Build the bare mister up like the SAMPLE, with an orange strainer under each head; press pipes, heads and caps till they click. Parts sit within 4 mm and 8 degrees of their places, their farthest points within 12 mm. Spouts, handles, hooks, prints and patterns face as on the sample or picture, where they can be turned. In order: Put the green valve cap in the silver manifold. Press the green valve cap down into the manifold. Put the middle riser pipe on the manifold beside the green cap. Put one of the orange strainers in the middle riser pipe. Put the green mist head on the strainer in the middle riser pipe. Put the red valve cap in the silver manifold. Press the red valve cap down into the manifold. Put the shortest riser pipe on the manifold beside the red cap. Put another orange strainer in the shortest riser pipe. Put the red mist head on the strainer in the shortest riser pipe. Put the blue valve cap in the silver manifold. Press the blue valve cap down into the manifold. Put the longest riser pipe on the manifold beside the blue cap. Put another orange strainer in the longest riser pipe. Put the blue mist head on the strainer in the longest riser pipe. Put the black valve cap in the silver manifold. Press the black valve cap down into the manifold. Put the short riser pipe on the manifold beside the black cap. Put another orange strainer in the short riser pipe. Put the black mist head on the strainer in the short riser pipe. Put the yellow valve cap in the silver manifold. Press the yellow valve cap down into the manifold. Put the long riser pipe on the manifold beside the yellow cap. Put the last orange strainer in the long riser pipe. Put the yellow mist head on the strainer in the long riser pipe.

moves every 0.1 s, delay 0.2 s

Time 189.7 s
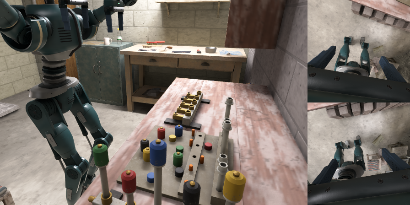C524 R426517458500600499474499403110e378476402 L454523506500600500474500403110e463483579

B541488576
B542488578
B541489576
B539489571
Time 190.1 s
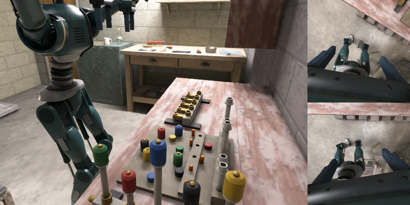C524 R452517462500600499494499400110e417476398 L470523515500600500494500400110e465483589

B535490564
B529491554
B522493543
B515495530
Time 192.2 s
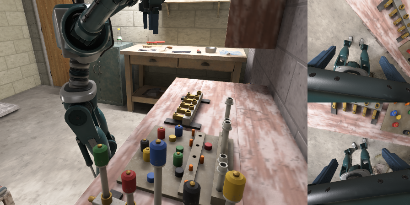C524 R499522474500600509503509400110e476486402 L490523535500600500524500403110e462483604

R533534450504533503500e481544475
R527537442501535503500e475539477
R520539435498536504500e470535478
R512539432495536504500
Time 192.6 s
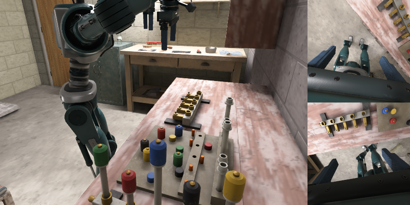C524 R513534456502599517460516410110e472504391 L490523535500600500524500403110e462483604

R503535433493533504500
R497530437492530503500
R492523445492525503500
R491517455493519502500
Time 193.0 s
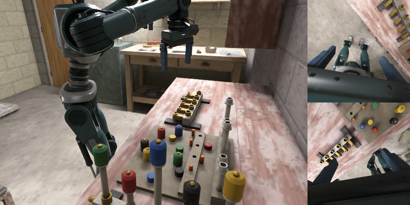C524 R517550428502600509420507440110e458516383 L490523535500600500524500403110e462483604

R492511469495513502500e483501496 Le500500500
R496505484497507501500
hold
hold
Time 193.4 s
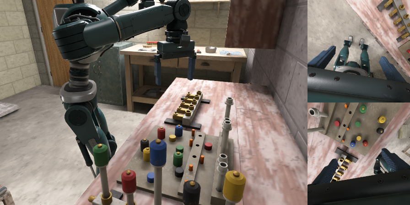C524 R513556411500600501407500462110e448520380 L490523535500600500524500403110e462483604

hold
hold
R501512496500500500460 L491500504
R502524491500500500460 L482500508
R503535487500500500460 L475500511
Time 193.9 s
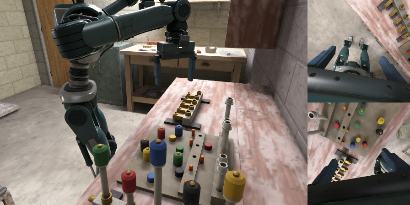C524 R513556411500600500407500463110e447519380 L490523535500600500524500403110e462483604

R504541485500500500460 L472499511
R504546484500500500460 L475499510
R505547484500500500462 L480500508
R505546484 L489500505
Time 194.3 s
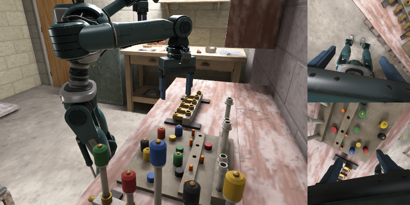C524 R515570406500600500407500463080e445519380 L480523539501600500524500403110e458483610

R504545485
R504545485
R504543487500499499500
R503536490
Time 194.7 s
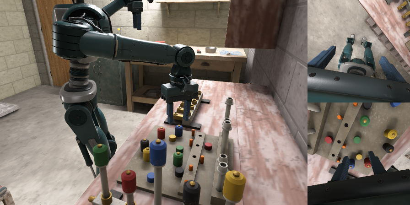C524 R517589400499600500407499463044e446519380 L475523542501600500524500403110e455483613

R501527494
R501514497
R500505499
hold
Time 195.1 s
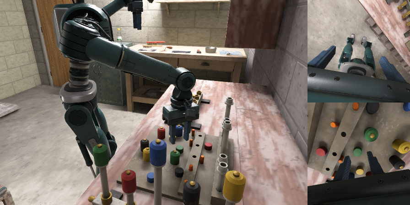C524 R518605395500600500407500462042e451520381 L475523542500600500524500403110e456483613

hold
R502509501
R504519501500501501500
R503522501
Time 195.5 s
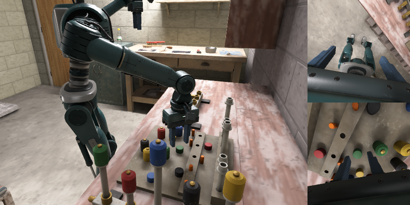C524 R518606395500600500407500462042e451520381 L475523542500600500524500403110e456483613

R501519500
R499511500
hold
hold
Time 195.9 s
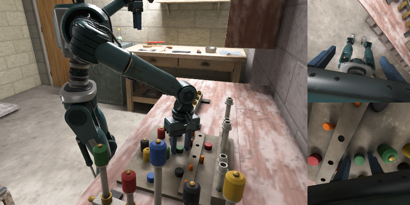C524 R520615395499600500407499463042e456522383 L475523542500600500524500403110e456483613

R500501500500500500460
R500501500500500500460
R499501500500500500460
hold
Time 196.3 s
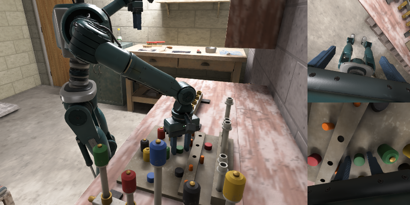C524 R520615395500600500407500463036e456522383 L475523542500600500524500403110e456483613

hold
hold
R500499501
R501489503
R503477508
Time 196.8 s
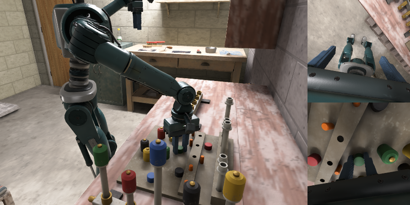C524 R519615395500600500407500463025e456522383 L475523542500600500524500403110e456483613

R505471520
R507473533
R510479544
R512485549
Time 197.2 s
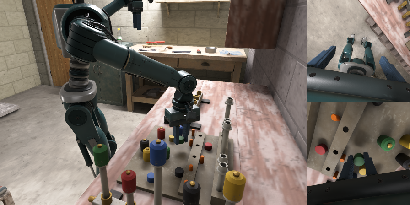C524 R520606401500600500407500463025e454521382 L475523542500600500524500403110e456483613

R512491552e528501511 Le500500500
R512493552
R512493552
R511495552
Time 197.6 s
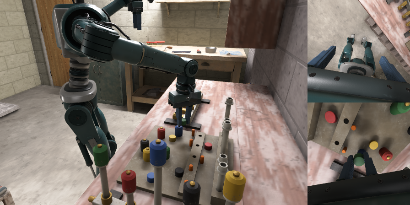C524 R525600422500600500407500463025e462522385 L475523542500600500524500403110e456483613

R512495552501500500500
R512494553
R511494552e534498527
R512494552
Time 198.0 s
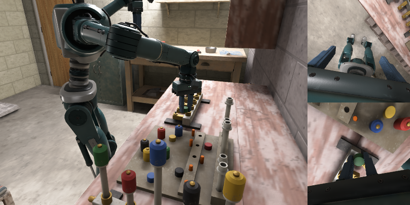C524 R531597443500600500407500463025e476522393 L475523542500600500524500403110e456483613

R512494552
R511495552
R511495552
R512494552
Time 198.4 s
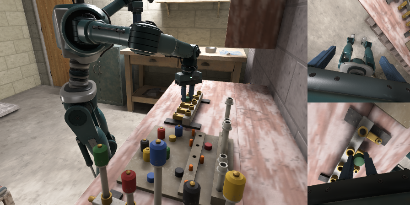C524 R535595465500600500407500463025e490522405 L475523542500600500524500403110e456483613

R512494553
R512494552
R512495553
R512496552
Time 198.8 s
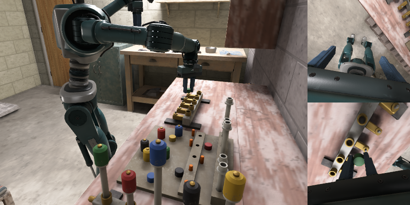C524 R540592487500600500407500463025e501523422 L475523542500600500524500403110e456483613

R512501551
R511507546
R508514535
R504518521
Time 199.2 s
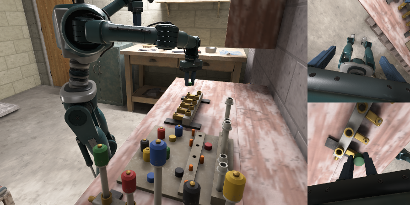C524 R545592509499600500407499463025e508524442 L475523542500600500524500403110e456483613

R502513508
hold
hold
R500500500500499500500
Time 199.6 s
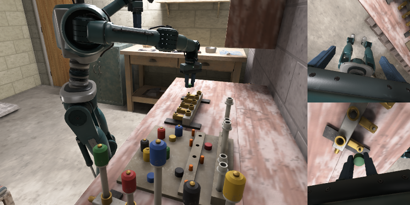C524 R547597516500600500407500463025e509528453 L475523542500600500524500403110e456483613

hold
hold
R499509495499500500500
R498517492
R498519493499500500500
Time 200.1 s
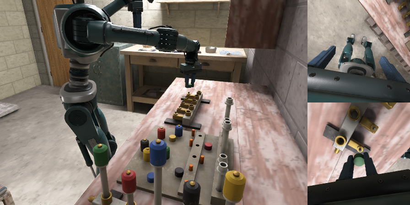C524 R547597517500600500407500462025e509528453 L475523542500600500524500403110e456483613

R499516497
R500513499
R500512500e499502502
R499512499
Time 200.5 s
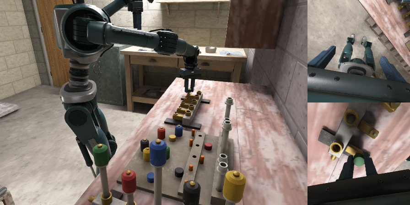C524 R546604514500600499407499462025e508531453 L475523542500600500524500403110e456483613

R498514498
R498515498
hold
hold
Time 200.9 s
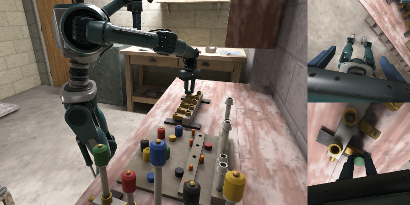C524 R547606514501600500407501462025e508531453 L474523542501600500524500403110e456483613

R499508499
R500503499499500501510
R500501500499500501509
hold
hold
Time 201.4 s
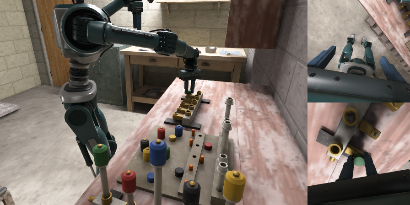C524 R547606514500600499407499462030e508531453 L475524542500600500524500403110e456483613

R499498500
R500490500
R500483500
R500486501
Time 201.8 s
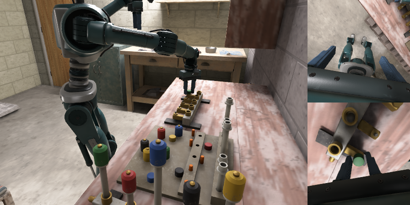C524 R546606514499600499407499462034e508531453 L475523542500600500524500403110e456483613

R500495500
hold
R500501500500500500466
hold
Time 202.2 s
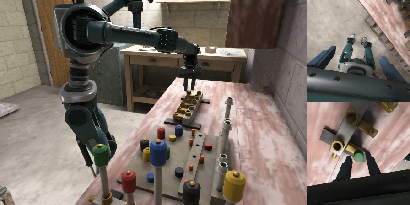C524 R546601514500600499407499462034e509529453 L475523542500600500524500403110e456483613

R500500500
hold
hold
hold
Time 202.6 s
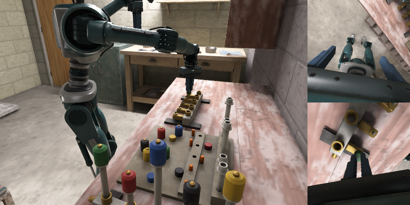C524 R546601514500600499407499462007e509529453 L475523542500600500524500403110e456483613

R500501500
R499505500
R499510499
R498514498
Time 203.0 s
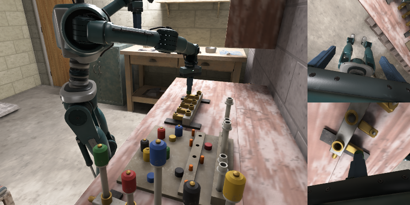C524 R546602514500600499407499462000e509529453 L475523542500600500524500403110e456483613

R498519498
R497524497
R496528497
R496528496
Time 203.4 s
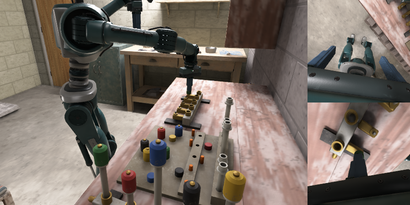C524 R546602514501600500407501463000e509529452 L474523541501600500524500403110e456483613

hold
hold
R498513498
R500498499
R499487495 L503500500
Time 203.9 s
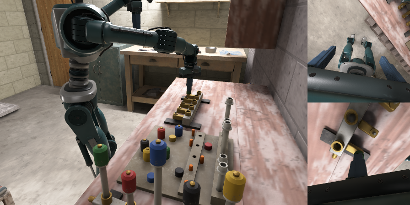C524 R546602514502600500407501463000e509530452 L474523542501600500524500403110e456483613

R498477487500501500500
R495476472
R494480458500502500537
R493486449500502500500
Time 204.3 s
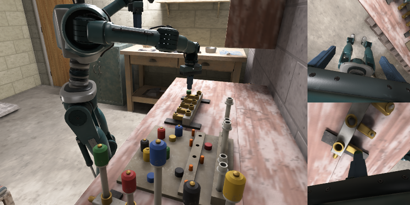C524 R546597512500600499407499463000e509527449 L475523542500600500524500403110e456483613

R492489447500503500500
R491491446500503501500
R492491447500503501500
R492492448
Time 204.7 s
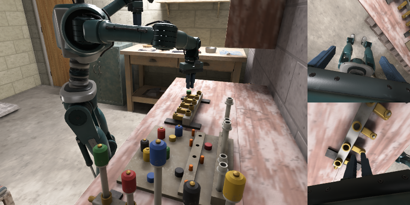C524 R543591493501600499406500466017e505522430 L475523542500600500524500403110e456483613

R492492447500502500500
R493492447500503500500e473493462
R493492447500503500500
R494492447500503501500
